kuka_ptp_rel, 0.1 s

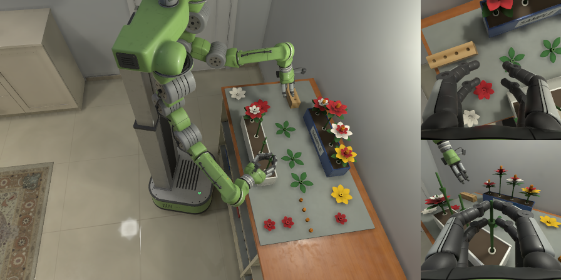R joints 42 -23 56 53 125 -120 35, 488 -234 217, 57 82 -10, 82 -57 1, 1, tips 18 -7 146, 18 10 147, -18 16 147, -18 -13 147. L joints -2 -23 87 47 36 -110 125, 566 183 215, 34 -1 -94, -4 -100 0, 40, tips 18 28 147, 18 -28 147, -18 -28 147, -18 28 147. Torso joints 830. Base. Camera 301 -872 1314, -7 53 -85, 99 16 2

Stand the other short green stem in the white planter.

R: PTP_REL {A1 0.02, A2 0.14, A3 -0.31, A4 -0.21, A5 -0.07, A6 0.03, A7 -0.39}
R: GRIP(0.0)
L: GRIP(39.3)
